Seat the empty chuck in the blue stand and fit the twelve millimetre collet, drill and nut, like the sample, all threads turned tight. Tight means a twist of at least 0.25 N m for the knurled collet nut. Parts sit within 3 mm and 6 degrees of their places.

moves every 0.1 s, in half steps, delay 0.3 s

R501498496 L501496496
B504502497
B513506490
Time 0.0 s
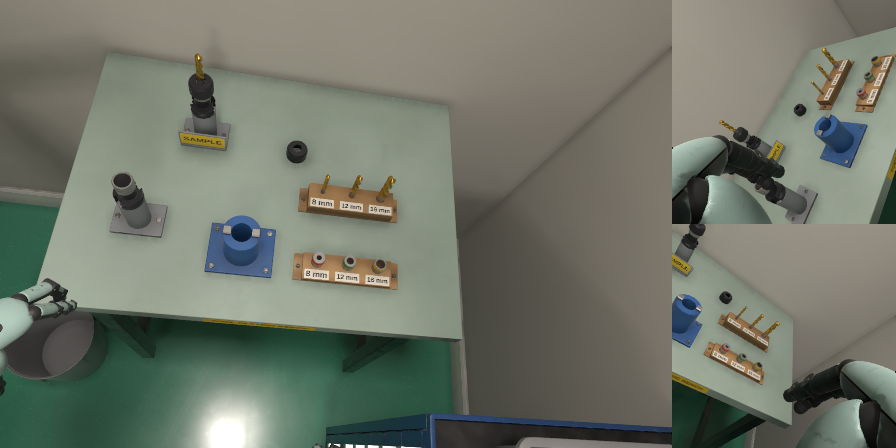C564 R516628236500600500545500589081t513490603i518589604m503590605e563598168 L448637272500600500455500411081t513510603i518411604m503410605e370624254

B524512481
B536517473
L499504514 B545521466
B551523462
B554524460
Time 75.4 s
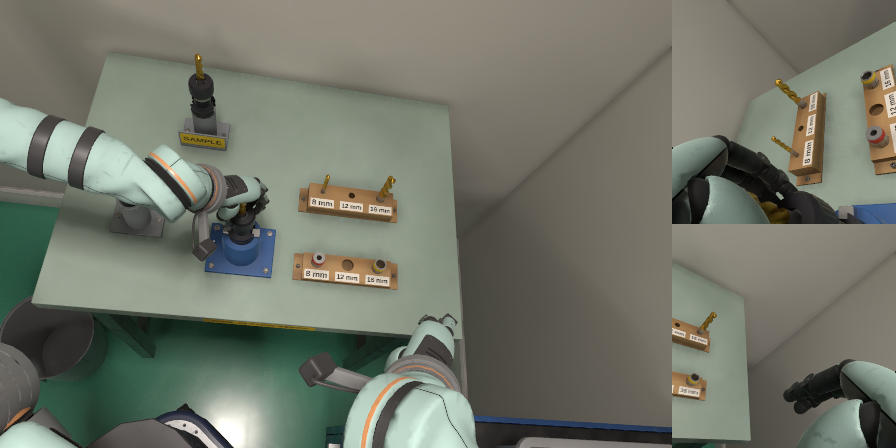C564 R543628270500600500566500575081t513490603i518589604m503590605e571599192 L496676330500600501418500442034t515485604i518437605m503438605e403621322

L499496498500536500500
L499496498500548500500
L499496498498552500500
L499496498498548500500
L499496498500534500500
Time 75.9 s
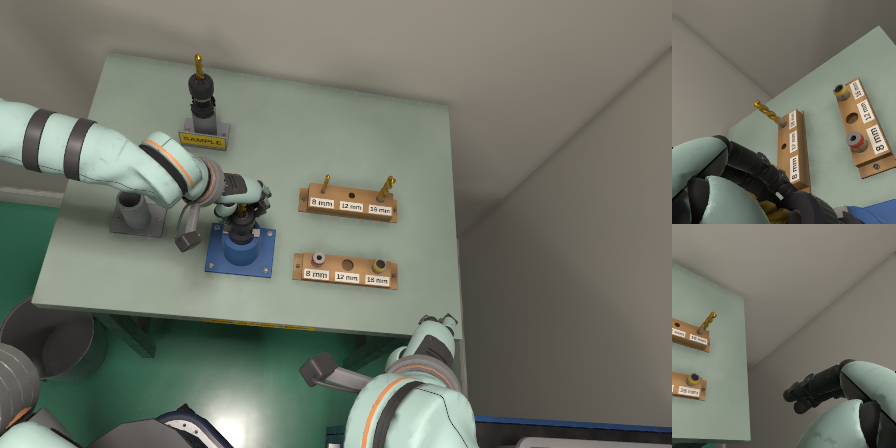C564 R543629270500600500566500575081t513490603i518589604m503590605e571599192 L496676330500600501406500465034t515484604i518437605m503438605e401623322

L499496496500524500500t493478494
L499496496500520500500
L499496498500492500500t490478494
hold
hold
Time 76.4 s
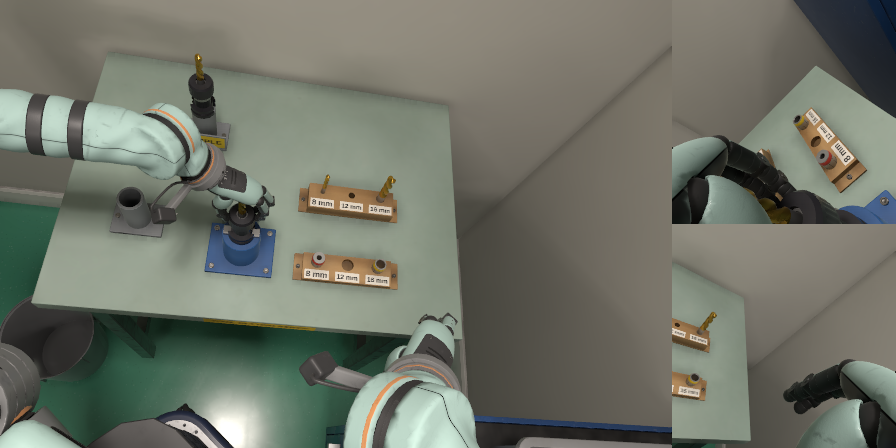C564 R543629270500600500566500575081t513490603i518589604m503590605e571599192 L496676331500600500400500498034t518484604i518437605m502439605e401625323

hold
hold
L499496498500512500500
L500496498500520500500t491478494
L500496498500522500500
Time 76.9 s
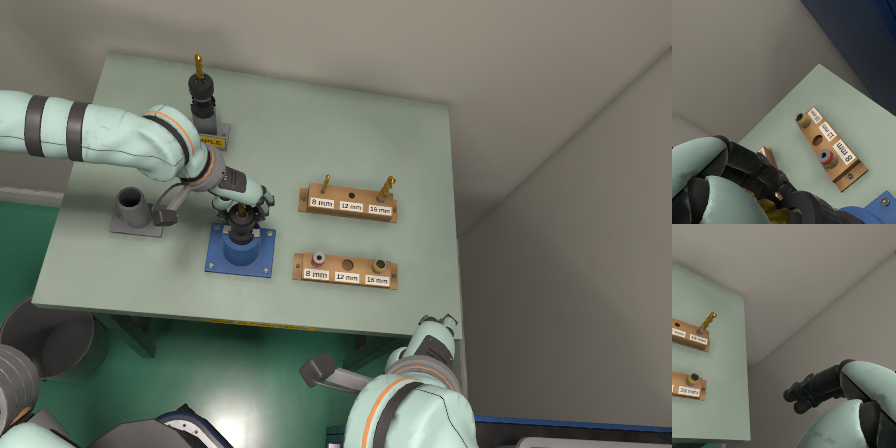C564 R543629270500600500566500575081t513490603i518589604m503590605e571599192 L496676330500600500400500492034t516484604i518437605m503438606e400625323

L499496498500524500500
L498496500500524500500
L499496498500524500500t491477493
L499496496500524500500
L499496496502522500500t495478494
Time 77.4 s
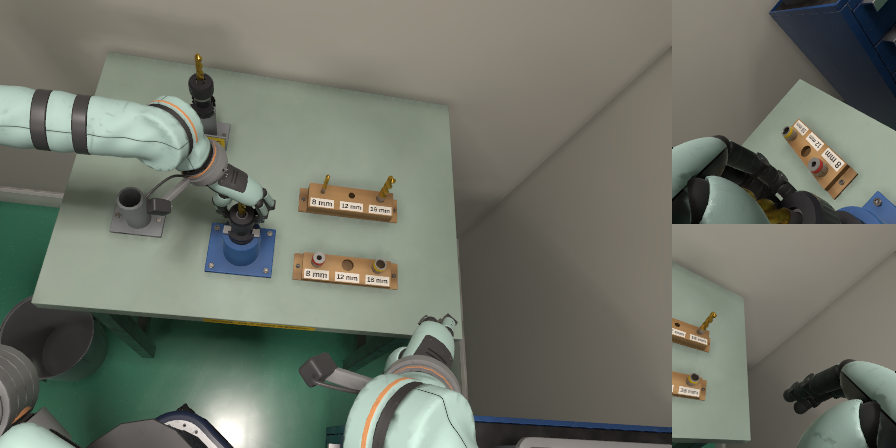C564 R543629270500600500566500575081t513490603i518589604m503590605e571599192 L496676331500600500400500509034t513485604i517437605m503439605e401626323

L499496494500514500500t501480495i500517496m501506498
Lt505482496i500517496
hold
Lt508482496
hold
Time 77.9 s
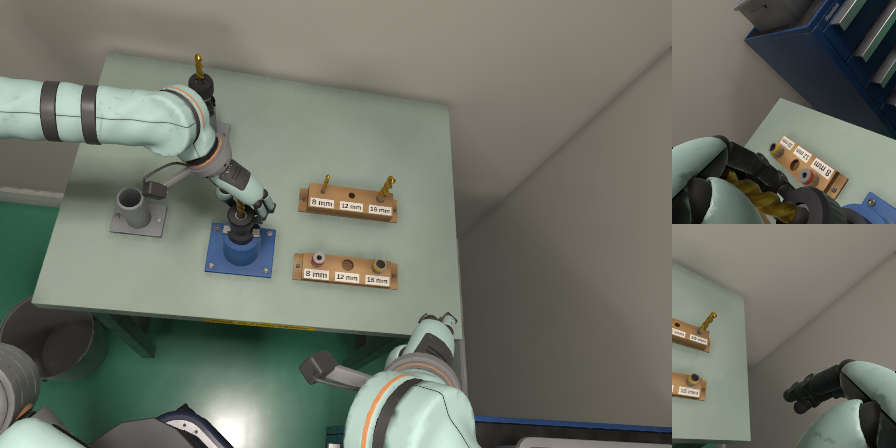C564 R543629271500600500566500575081t513490603i518589604m503590605e571599192 L497676331501600500403501525028t504481603i518438605m504442605e403627325

L499496496500500500500t509482496
hold
L499496494t509481496m500503499
hold
Lt508484497i499514497
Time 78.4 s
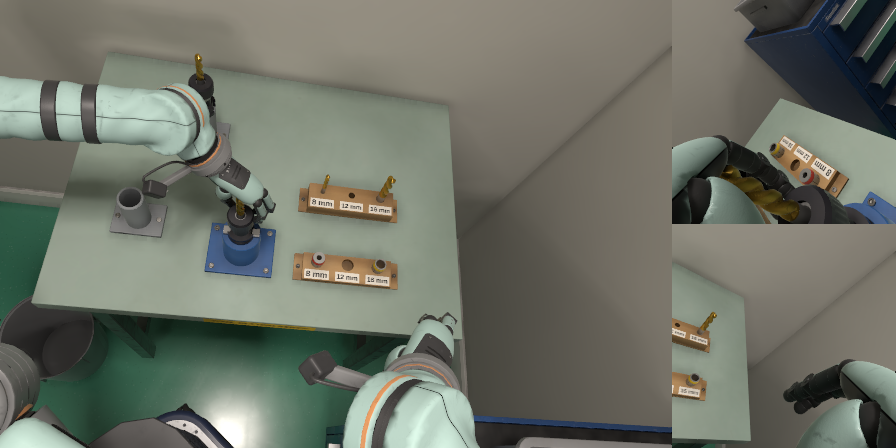C564 R543629270500600500566500575081t513490603i518589604m503590605e571599192 L497676332501600500403501525029t506481603i518438605m504442604e403627325

L498498491t503493499i499506499m500501500
L498498489501498502500t499500500i500499500m500499500
L498498489t500501500
Lt501502500i501499500m500498500
Lt502502500i500498500m500498500
Lt502504500i500496500m500495500
Lt505510501i500490500m500488500
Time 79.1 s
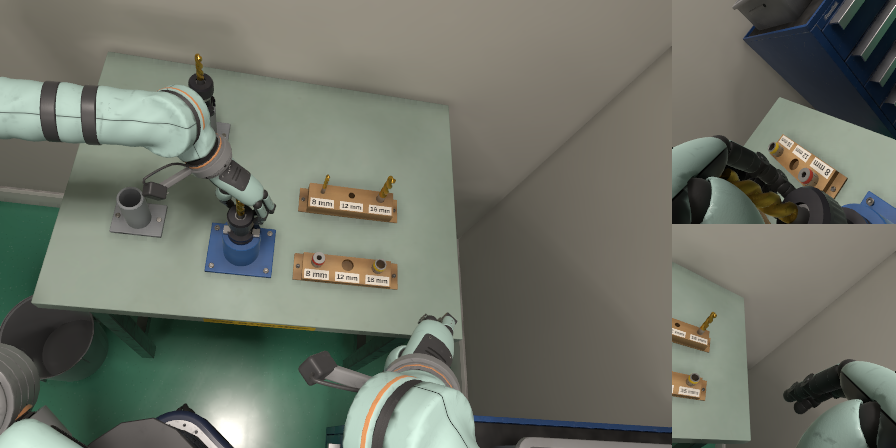C564 R543629270500600500566500575081t513490603i518589604m503590605e571599192 L497676331500600501403500525032t505483604i518436605m504441605e403627325

Lt507511501i500492500m500487500
L499478498500492500500t505506501i500496500m500492500
L500456498500484500500m500498500
L501440496500476500500t501499500
L499428496500470500500
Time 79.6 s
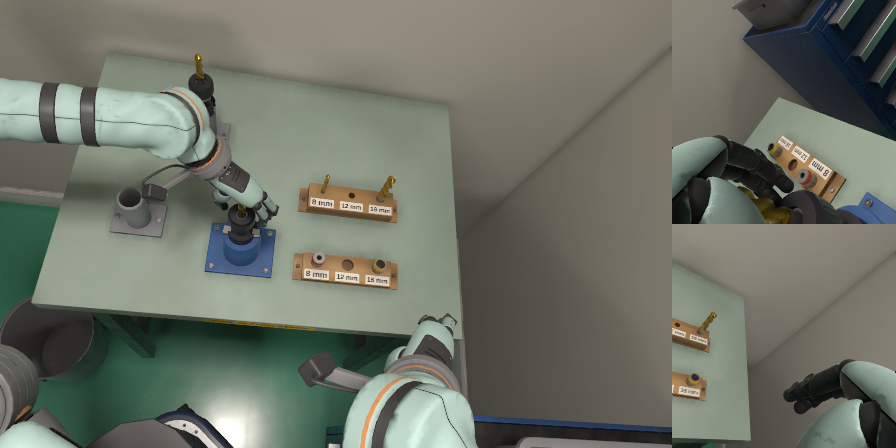C564 R543629270500600500566500575081t513490603i518589604m503590605e571599192 L496675331500600500403499524055t511494605i518427606m504427605e403626324

L499422496500466498500
L499424498500466500500
L490434506500476500500
L477448519500486500500
L456462537500490500500
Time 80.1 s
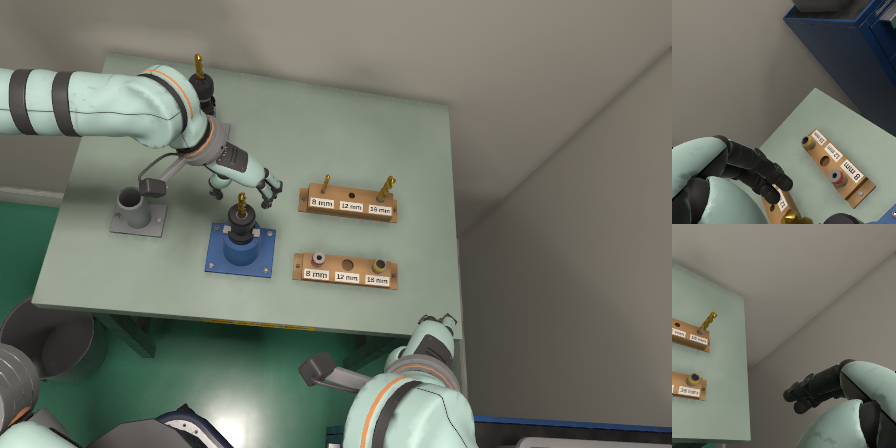C564 R543628270500600500566500575081t513490603i518589604m503590605e571599192 L496657331500600500400500497055t512494605i518427606m504427605e401621321

L438472555502488500500
L428482563502486500500
L428492563500486500500
L438498553500488500500
L454500538501492502500
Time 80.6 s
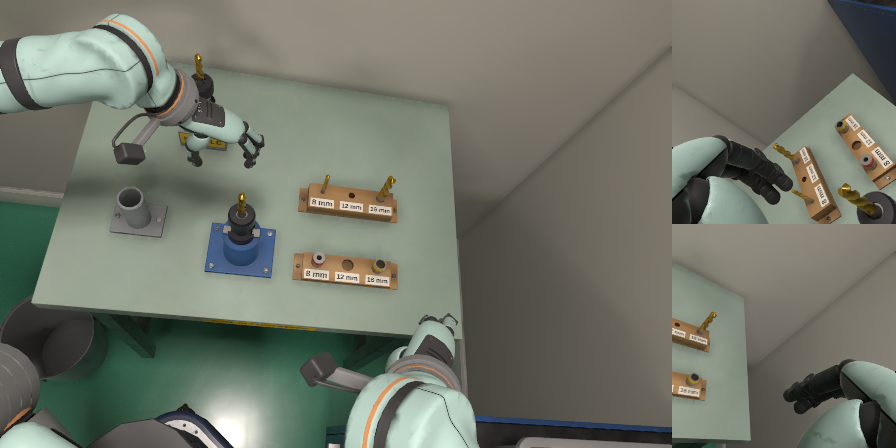C564 R543629270500600500566500575081t513490603i518589604m503590605e571599192 L487647339500600500401500483054t512494605i518427606m504427605e395622319

L475498521501496502500
hold
hold
hold
hold
